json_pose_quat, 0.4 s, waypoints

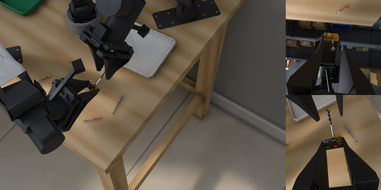R 298 -34 896, -37 65 -67, 89 45 -5, 30. L 281 8 924, 33 -64 -69, 90 43 3, 32. Camera 826 -34 1676, -51 12 -85, 28 96 -3
{"right": {"position": [0.298, -0.034, 0.896], "rotation": [0.359, -0.489, -0.772, -0.193], "gripper": 0.030}, "left": {"position": [0.281, 0.008, 0.924], "rotation": [0.339, 0.494, 0.776, -0.198], "gripper": 0.032}}

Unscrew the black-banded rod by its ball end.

{"right": {"gripper": 0.020}, "left": {"position": [0.284, 0.005, 0.930], "rotation": [0.392, 0.782, 0.483, -0.045]}}
